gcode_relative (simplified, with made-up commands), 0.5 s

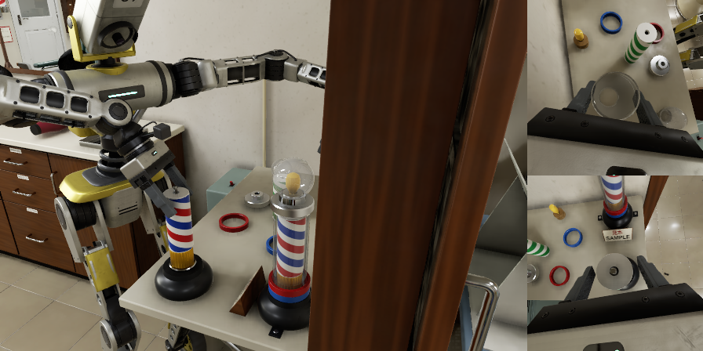R 441 -48 1009, 47 33 -82, 59 -81 0, 76. L 413 479 970, 6 -57 -82, -99 -11 0, 67. Base. Camera 1098 -396 1399, -68 60 -42, 66 75 0

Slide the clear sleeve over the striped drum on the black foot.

T1 G91 G1 X-14.7 Y-47.7 Z51.1 A1.8 B-2.5 C11.3 S75.7
T2 G91 G1 X22.5 Y-62.9 Z70.7 A0.0 B0.0 C0.0 S62.3
